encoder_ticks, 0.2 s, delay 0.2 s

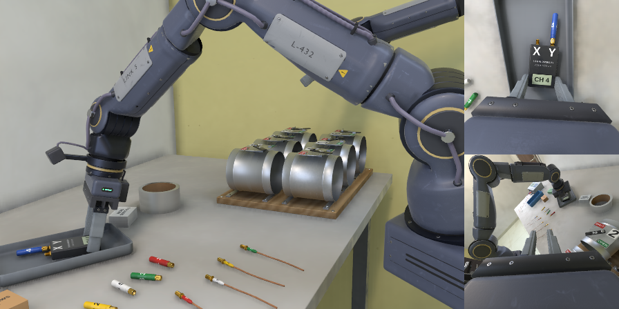R joints -7 50 27 76 32 64 113, 450 156 288, -37 85 -38, 86 15 -49, 22. L joints 47 43 6 73 -42 46 -110, 433 629 21, 0 26 -97, 100 -2 0, 53. Torso joints 501. Camera -397 713 342, 90 -39 -21, -41 -91 -3
1965,2620,2356,2910,2416,2780,3335,22,2583,2535,2118,2878,1575,2575,798,53,501

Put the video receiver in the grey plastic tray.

1965,2620,2356,2909,2416,2780,3335,22,2582,2533,2118,2877,1576,2578,797,64,501
